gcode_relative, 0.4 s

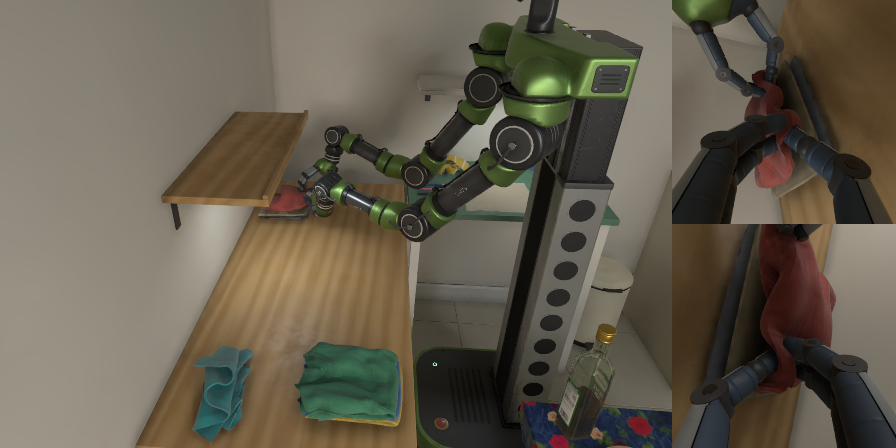R 675 -398 62, 70 42 -58, 50 29 82, 2, tips 0 -11 146, 12 7 148, -12 8 148. L 637 -290 64, 47 -80 -36, -27 26 -93, 0, tips 0 7 146, 12 -6 147, -12 -8 148. Base. Camera 395 1255 891, 8 -86 -51, -100 -9 -1

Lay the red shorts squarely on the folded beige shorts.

T1 G91 G1 X0.6 Y-1.6 Z10.1 A0.0 B0.0 C0.0 S0.0
T2 G91 G1 X4.2 Y2.5 Z10.0 A-1.0 B-1.7 C0.2 S0.0
